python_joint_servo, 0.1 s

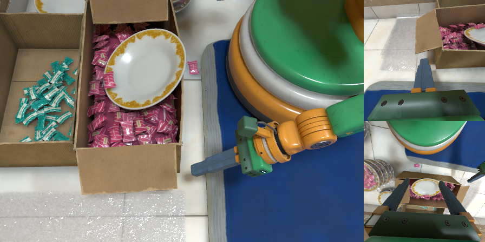R joints 75 7 -86 106 76 -97 98, 277 18 357, 0 0 -100, 0 100 0, 80. L joints -24 32 -9 77 40 1 -6, 331 307 153, 77 0 -64, 1 -100 1, 0. Torso joints 265. Camera 397 535 785, -6 -47 -88, -100 9 2
right.servo_j([1.309, 0.114, -1.493, 1.845, 1.333, -1.686, 1.706])
right.gripper.move(0.080)
left.servo_j([-0.427, 0.565, -0.156, 1.337, 0.703, 0.020, -0.108])
left.gripper.move(0.000)
torso.move(0.265)

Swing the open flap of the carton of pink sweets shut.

left.servo_j([-0.418, 0.563, -0.164, 1.327, 0.703, 0.022, -0.108])
